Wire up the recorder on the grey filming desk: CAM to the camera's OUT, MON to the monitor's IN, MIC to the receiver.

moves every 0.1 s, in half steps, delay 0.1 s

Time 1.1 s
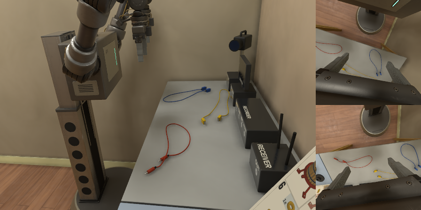C525 R482558490500600500508500600110e461494430 L483554548500600500508500600110e469476614

hold
B502500494
B508500480
B515499461
R503502495 B520499447
L506502492 B522499444
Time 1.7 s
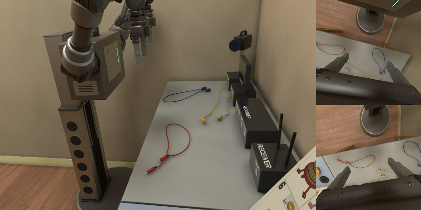C525 R481558484500600500516500599110e457494426 L487554542500600500516500599110e477476610

B521499447
B516499457
B509500476
hold
R500498506 L498498507
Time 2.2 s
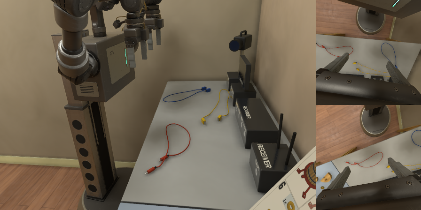C525 R479558470500600500530500595110e445494418 L494554527500600500530500595110e495476595

hold
L501500502
hold
hold
hold
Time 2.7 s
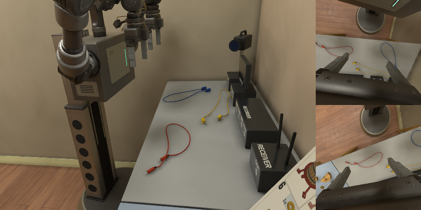C525 R480558471500600500530500595110e446494418 L494554528500600500530500595110e495476596

hold
hold
hold
hold
R511510490502536499460e482490502 L511516490500466500460
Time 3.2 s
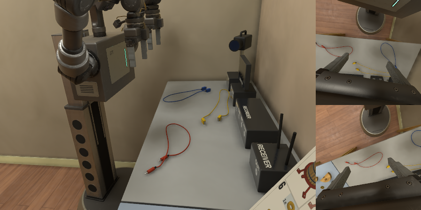C525 R480558471500600500530500595110e446494418 L494554528500600500530500595110e495476596

R523522480501574497460e464480505 L523532480500432500460
R531528473501598497460e457474510 L531544473500412500460
R533530471504602499500e477490501 L533546471500406500460
R533528471506604498460e500510487 L533548471500404500460
R533528471506604498460e512522479 L534548470500402500460
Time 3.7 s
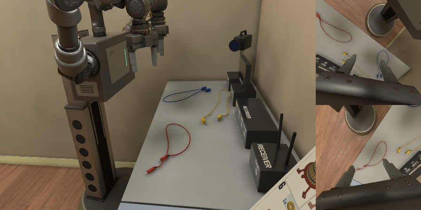C525 R486564466501600501584498554074e440491419 L500563523500600500467500595062e502481589

R533530471504604499466e517524480 L534548470500404500473
R533530471504604499500e509516489 L533548471499402498500
R533530471506602498500e504510492 L531546473499402498500
R533528471506604498500e507512489 L531546473499402498500
R531528471506604500500e514520485 L533546472500402500500
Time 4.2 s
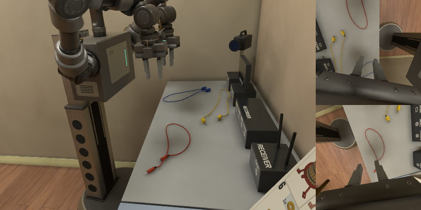C525 R494572458504600503594497466036e442495415 L509575515500600500407500537027e512490579

R533530471506604500500e518526484 L534548470500402500500
R534532470509606501500e518528484 L534548470500402500500
R533530472509606501500 L533548471499402498500
R531528473509604501500 L531546473499402498500
R531528471509604501500 L531546471499402498500
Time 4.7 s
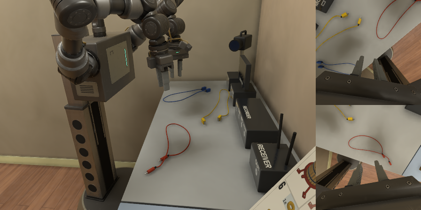C525 R502579451506600505531503405036e447501411 L517587508500600500411500454027e520502570

R533530471509604503500e515526487 L533546471500402500500e517542467
R533530471509604503500 L534548470500404500500e507532468
R533530471509604503500 L533546471499404498500e509536470
R531528471511604503500 L531546473499402498500e514546470
R531528471511604503500 L531548471500402500500e511548469
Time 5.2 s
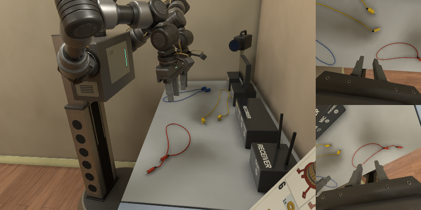C525 R511587444509599506443510418036e451508408 L525599500500600500477500403027e524512562

R533530471512602505500 L533548471500404500500e505540469
R533530471512602505500 L533546471499404498500e505544469
R531528473514602504500 L535546472499402498500e507552468
R531528473514604504500 L533548472500402500500e500546466
R533528472514604506500 L533546471500404500500e495544466
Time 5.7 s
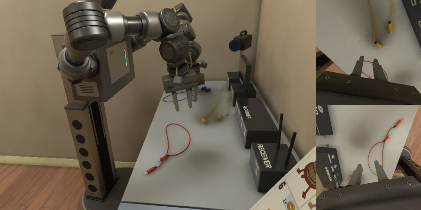C525 R519594436512599508401512496036e455516405 L534612493500600500559500419027e526525553

R533530471514602506500 L531544471499404498500e497552465
R531530471514602506500 L531544473499406498500e495552466
R529526474514592506500 L528540476500416500500e490540468
R524522477512580505500 L524534477500428500500e486534471
R521518481512570505500 L521530481499438498500
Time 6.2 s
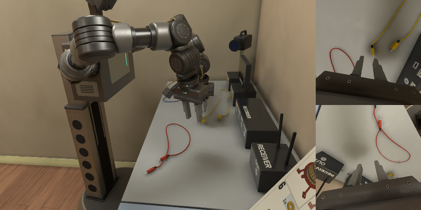C525 R527602429514599510432502573036e459524403 L542623486499600500599501485027e524537544

R518516484509558503500 L518526486499448498500
R512510492507536502500 L510516493500468500500
L503506497500486500500
hold
hold
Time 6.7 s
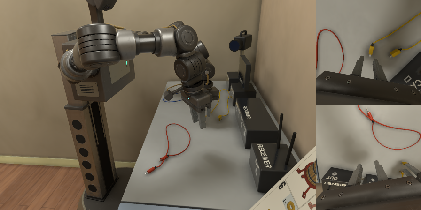C525 R530605426515598511461496592036e461528402 L545627483500600500599500517027e522543539

hold
hold
L504516507500498500500
L508532512
L506540511498498501500
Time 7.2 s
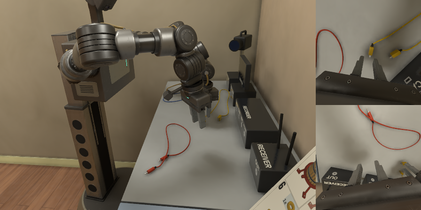C525 R530604426515598510461496592036e461528402 L545629484500600500599500517027e523544540

L504538505498498501500
L501530502
L498522501500500500473
L500512500
L501504502
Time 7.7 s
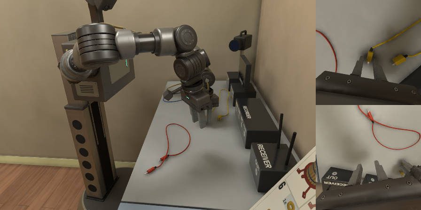C525 R530604426515598510461496592036e461528402 L546637485500600500598500518020e525550541

hold
R501500504500502500500 L500494500
R506500519504510494500 L500470500
R514502536511518490500 L500442500498496501500
R519502553518526486500 L506420498490486503500e507442523
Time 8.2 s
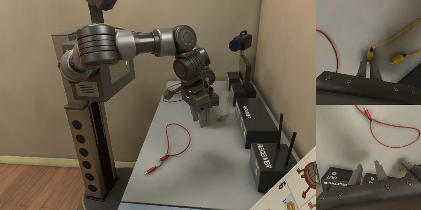C525 R531605429518598512465495594036e461529402 L546633485500600499598500518011e525549541

R522502562522530482500 L511414494483474507500e518440543
R524502568524534482500 L518430492476462512500
R526504567526534483500 L520454491472456517500
R528504567529532484500 L522476491471456520500
R525502565531530486500e497528490 L522484491469456522500
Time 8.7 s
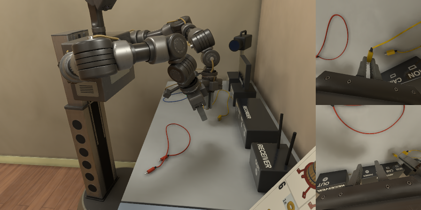C525 R538606446538589524492477597036e459538397 L550616483493597478587517547011e533540556

R524502568531530486500 L520488489470456524500
R524500568532528488500 L520490489473456526500
R524500568534528487500 L520492489474456529500
R525502565534526489500 L522494489474458531500
R524502560532524490500 L522494489475462533500
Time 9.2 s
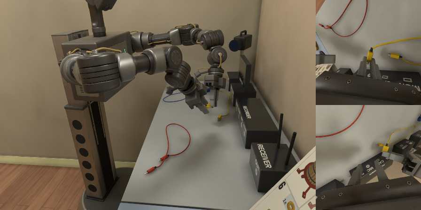C525 R543606462553577535511453588036e460544396 L555614481485587454560545566011e541549569

R520500555530520490500 L520494491477466533500
R515500546527518491500 L517496494480470530500
R512500538521514493500 L513496494483476526500
R510500530518510496500e510514505 L509498495488482521500
R508500525516508497500 L507498496492488513500
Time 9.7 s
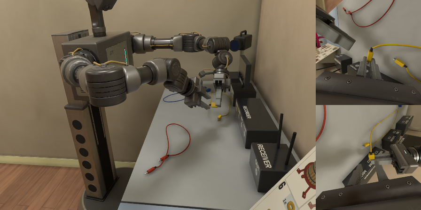C525 R548606475564564542521433571036e464554397 L559613479479572434525569568011e545563580

R504498513
R502498506
hold
hold
hold
R514514510
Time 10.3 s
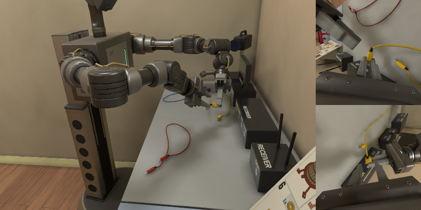C525 R548606476566562543521430568036e464555397 L560613478479571432521571567011e545564581

R527526519
R533532523500502500500
R531528517
R523522513
R516514510
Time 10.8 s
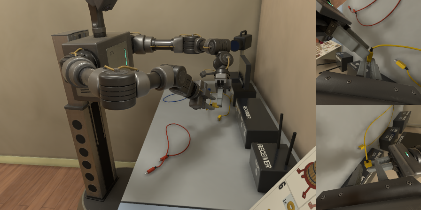C525 R555612481566562543522430568036e471559402 L560613478479571432521571567011e545564580

hold
R501502504
hold
R498500501500500500464
hold
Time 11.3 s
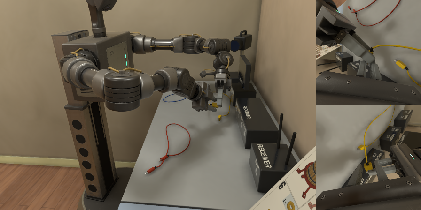C525 R556614482566562543522430568036e472560403 L560613478479571432521571567011e545564580

R500500500
hold
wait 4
L500500500500500500516
hold
hold
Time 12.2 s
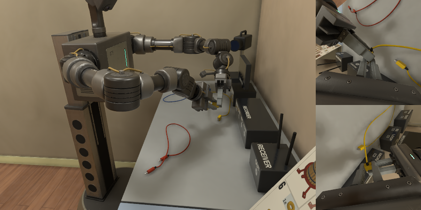C525 R556614482566562543522430568020e472560403 L560613478479571432521571567011e545564580

hold
hold
hold
L502488512
L509466533
L519450559501502497500
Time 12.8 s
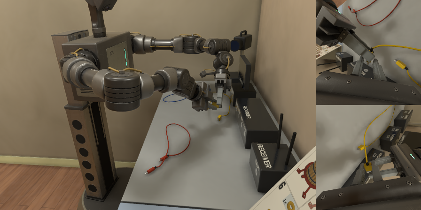C525 R556614482566562543522430568020e472560403 L560612479479571432521571567027e545564581

L526450582504506494500
R503500503492498501500 L528460594509510489500
R511502503482498502500 L532468599510512486500
R518502503470496505500 L530474591510512486500e500452552
R520502504465496507500 L526480580509510489500e498456545
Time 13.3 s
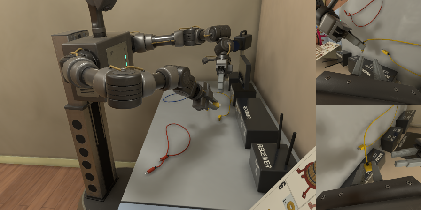C525 R558614482565565539521436573020e477556407 L567601501481576438532565569027e547553598

R521504506461496509500 L520484561508508491500
R523510505461496509500 L512490544506506494500
R524512503461494509500e552452571 L509492527505504496500
R522518503461494510500
R522524503463494510500 L501498504
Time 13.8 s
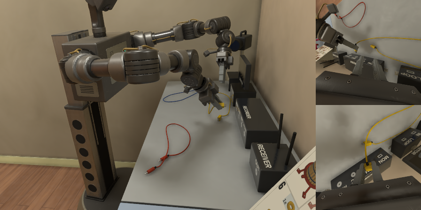C525 R563616483559578519521462590020e488546420 L571598513482580443539559571027e547547603

R520532504463494510500
R518538503465494509500
R516544503471494509500
R511542503479496507500
R508534499485498505500
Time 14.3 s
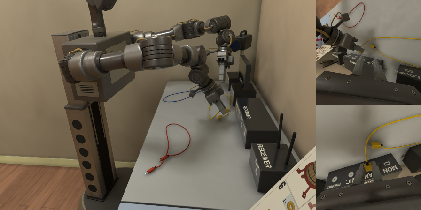C525 R568624484552586497517492598020e499544439 L571598514482580443539559571027e547547603

R504520501490498503500
hold
R498502501
hold
hold
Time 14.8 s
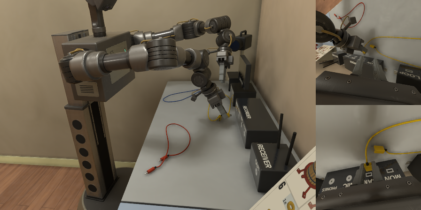C525 R569629484550586492516500599020e501546444 L571598514482580443539559571027e547547603

hold
R517500488e501498502
R533498479e501500502
R536498480e501500504
R527500487
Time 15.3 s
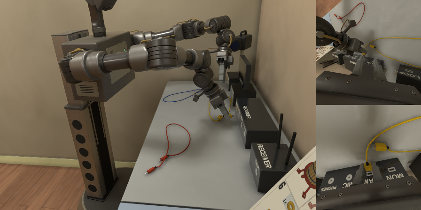C525 R573629481549587492516500599020e502546444 L571598514482580443539559571027e547547603

R519500494
R514500498
R512498498
R514498498
R511498496
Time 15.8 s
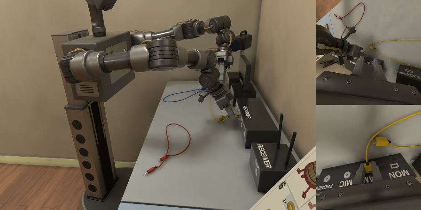C525 R577629480549587492516500599020e502547446 L571598514482580443539559571027e547547603

hold
R510500497 L502502499
hold
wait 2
R518500496501502496500
R527500493
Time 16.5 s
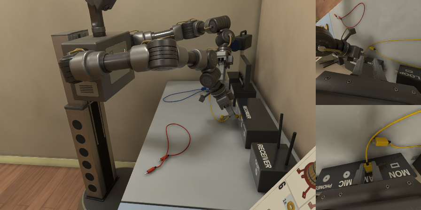C525 R578629480549587492516500599020e503547447 L571598514482580443539559571027e547547603

R532500494
R537500492500500494500
hold
hold
R529502493
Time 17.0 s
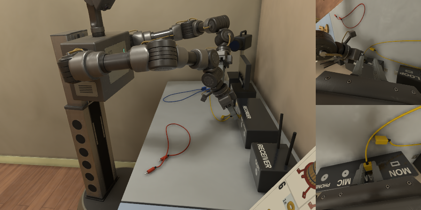C525 R580629480548587492516500599020e503548448 L570597514482580443540559571027e547547603

hold
hold
R518502496
R508502498501500496500
R502502499499500498500
R497500499500500500500
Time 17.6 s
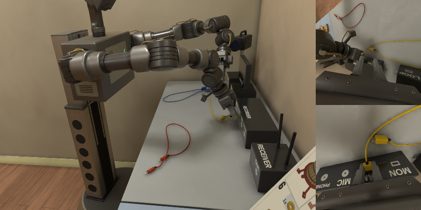C525 R580629480549587492516500599020e503548447 L571598514482580443539559571027e547547603

R496500499
hold
hold
R496500499500500500511
hold
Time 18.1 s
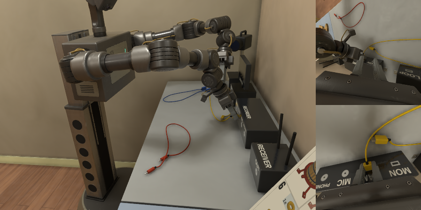C525 R580629480549587492516500599020e503548447 L571598514482580443539559571027e547547603

R496500499
hold
R498496501501500502496 L496500501500502500509
R489480504 L486500502501504497500
R477460505e491464492 L473502507504504494500
